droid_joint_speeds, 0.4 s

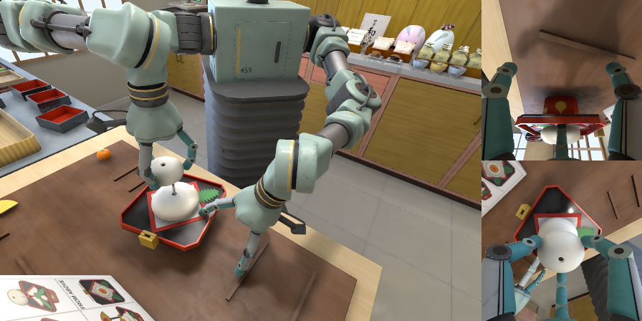R joints 108 57 -100 115 -116 111 43, 436 -294 188, 0 -1 -100, -93 37 0, 71, tips 0 -44 146, 36 21 146, -39 22 147. L joints 77 -8 -78 50 -119 100 22, 525 -157 62, -20 -33 -92, 98 -7 -19, 142, tips 0 82 147, 71 -41 147, -71 -41 147. Torso joints 331. Base. Camera 825 -236 515, -75 20 -63, 22 97 5

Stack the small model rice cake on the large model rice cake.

[-0.02, -0.03, 0.02, 0.01, 0.00, -0.03, 0.02, 0.60, 0.000, 0.000, 0.000, 0.000, 0.000, 0.000, 0.000, 0.000, 0.000, 0.00, 0.00, 0.00, 0.00, 0.00, 0.00, 0.00, 0.00, 0.000, 0.000, 0.000, 0.000, 0.000, 0.000, -0.003, -0.001, -0.005, 0.000, 0.000, 0.000, 0.000]
